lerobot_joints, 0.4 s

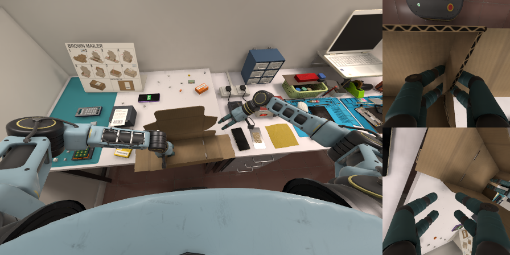R joints 38 57 -57 90 98 -63 -105, 459 -212 900, 0 57 -82, -52 70 49, 30, tips 19 -23 131, 19 23 131, -19 23 131, -19 -22 131. L joints 68 34 -115 110 47 -64 6, 354 107 821, 14 1 -99, -6 100 0, 0, tips 18 5 131, 19 -8 131, -19 -5 130, -19 9 131. Torso joints 802. Base. Camera 119 -6 1485, 49 -4 -87, -8 -100 0
{"right_j1.pos": 37.6, "right_j2.pos": 56.7, "right_j3.pos": -57.3, "right_j4.pos": 89.5, "right_j5.pos": 97.7, "right_j6.pos": -63.1, "right_j7.pos": -105.4, "right_grip.pos": 27, "right_thumb_x.pos": 18.7, "right_thumb_y.pos": -22.8, "right_thumb_z.pos": 131.1, "right_index_x.pos": 18.6, "right_index_y.pos": 23.4, "right_index_z.pos": 131.4, "right_middle_x.pos": -18.6, "right_middle_y.pos": 22.5, "right_middle_z.pos": 131.0, "right_ring_x.pos": -18.6, "right_ring_y.pos": -22.5, "right_ring_z.pos": 130.7, "left_j1.pos": 67.8, "left_j2.pos": 34.5, "left_j3.pos": -115.2, "left_j4.pos": 110.3, "left_j5.pos": 47.1, "left_j6.pos": -64.0, "left_j7.pos": 5.8, "left_grip.pos": 0, "left_thumb_x.pos": 18.1, "left_thumb_y.pos": 5.5, "left_thumb_z.pos": 131.0, "left_index_x.pos": 18.6, "left_index_y.pos": -8.0, "left_index_z.pos": 131.0, "left_middle_x.pos": -18.6, "left_middle_y.pos": -5.2, "left_middle_z.pos": 129.8, "left_ring_x.pos": -18.6, "left_ring_y.pos": 9.2, "left_ring_z.pos": 131.0, "t1.pos": 802.1, "forward.pos": 0.0, "left.pos": 0.0, "turn_left.pos": 0.0}

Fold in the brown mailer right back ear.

{"right_j1.pos": 36.3, "right_j2.pos": 56.2, "right_j3.pos": -60.2, "right_j4.pos": 89.0, "right_j5.pos": 91.5, "right_j6.pos": -60.0, "right_j7.pos": -84.2, "right_grip.pos": 27, "right_thumb_x.pos": 18.7, "right_thumb_y.pos": -22.7, "right_thumb_z.pos": 131.2, "right_index_x.pos": 18.6, "right_index_y.pos": 23.9, "right_index_z.pos": 131.2, "right_middle_x.pos": -18.6, "right_middle_y.pos": 22.9, "right_middle_z.pos": 131.0, "right_ring_x.pos": -18.6, "right_ring_y.pos": -22.4, "right_ring_z.pos": 130.4, "left_j1.pos": 67.0, "left_j2.pos": 33.9, "left_j3.pos": -115.7, "left_j4.pos": 109.7, "left_j5.pos": 45.5, "left_j6.pos": -63.7, "left_j7.pos": 6.7, "left_grip.pos": 0, "left_thumb_x.pos": 18.7, "left_thumb_y.pos": -5.7, "left_thumb_z.pos": 126.1, "left_index_x.pos": 18.6, "left_index_y.pos": 9.0, "left_index_z.pos": 123.1, "left_middle_x.pos": -18.6, "left_middle_y.pos": 8.4, "left_middle_z.pos": 123.0, "left_ring_x.pos": -18.6, "left_ring_y.pos": -7.7, "left_ring_z.pos": 123.2, "t1.pos": 801.4, "forward.pos": 0.0, "left.pos": 0.0, "turn_left.pos": 0.0}
